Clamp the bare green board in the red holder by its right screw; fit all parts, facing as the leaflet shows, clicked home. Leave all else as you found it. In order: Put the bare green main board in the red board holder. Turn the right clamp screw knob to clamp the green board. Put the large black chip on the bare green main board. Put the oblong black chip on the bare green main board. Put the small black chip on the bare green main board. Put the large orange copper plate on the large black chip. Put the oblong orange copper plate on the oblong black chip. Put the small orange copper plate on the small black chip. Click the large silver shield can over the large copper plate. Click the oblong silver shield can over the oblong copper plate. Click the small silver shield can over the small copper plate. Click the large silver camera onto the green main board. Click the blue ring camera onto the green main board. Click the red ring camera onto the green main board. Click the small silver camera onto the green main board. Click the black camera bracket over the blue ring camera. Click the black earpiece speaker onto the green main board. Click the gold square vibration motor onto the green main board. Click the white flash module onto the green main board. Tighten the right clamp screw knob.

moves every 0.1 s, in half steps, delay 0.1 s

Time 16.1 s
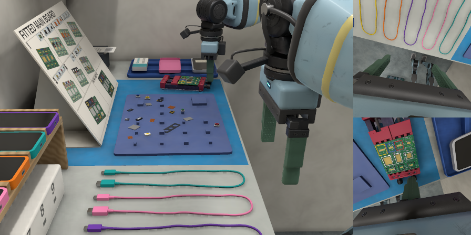C524 R528603545500600500517500599000e597553580 L542577376500600501495499600110e574539308

R502498517
R500496503
R497494482
R493498467
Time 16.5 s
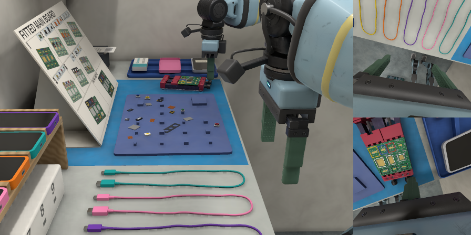C524 R529602548500600500517500598000e599553580 L541577376500600501495499600110e574539308

R494504472
R499508489
R502506507
R505502519
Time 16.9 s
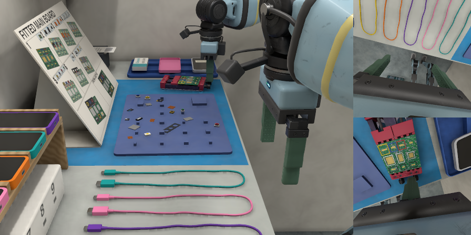C524 R528603543500600500517500598000e596553580 L541577376500600501495499600110e574539308

R504502527
R506502525
R503498515
R500496503
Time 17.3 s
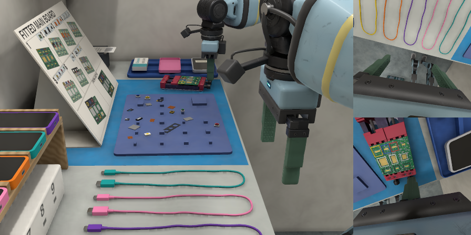C524 R529603548500600500517500599000e599554580 L541577376500600501495499600110e574539308

R497496482
R495498468
R496502473
R497506490
